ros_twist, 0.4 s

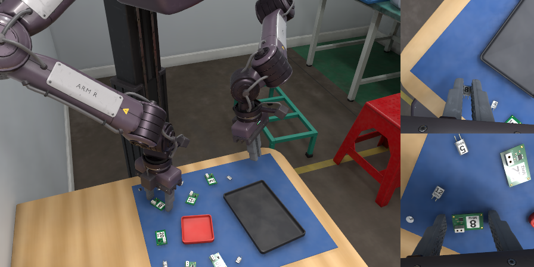R 237 -332 13, -1 -6 -100, 100 -4 0, 54. L 388 -103 76, 22 4 -97, -1 -100 -4, 10. Base. Camera 653 -763 715, -43 64 -63, 83 56 0

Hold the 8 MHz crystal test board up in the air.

right_twist: {linear: {x: 0.001, y: 0.001, z: -0.003}, angular: {x: 0.00, y: 0.00, z: 0.01}}
right_gripper: {position: 0.047}
left_twist: {linear: {x: 0.026, y: -0.006, z: 0.104}, angular: {x: 0.14, y: -0.49, z: -1.25}}
left_gripper: {position: 0.007}
cmd_vel: {linear: {x: 0.000, y: 0.000}, angular: {z: 0.000}}
